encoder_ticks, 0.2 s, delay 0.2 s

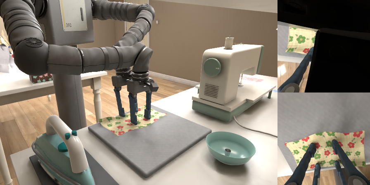R joints 55 35 -73 96 95 -107 -60, 506 -161 35, 0 0 -100, -48 -88 0, 54. L joints 85 -3 -119 91 -125 69 -126, 433 -121 37, 14 -8 -99, -48 -87 0, 54. Camera 754 -794 386, -35 87 -34, 93 37 -1
2670,2445,1215,3141,3134,830,1369,54,3020,2010,699,3083,627,2832,615,54

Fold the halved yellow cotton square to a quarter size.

2666,2443,1215,3134,3127,836,1361,44,3015,2008,697,3072,629,2827,609,45
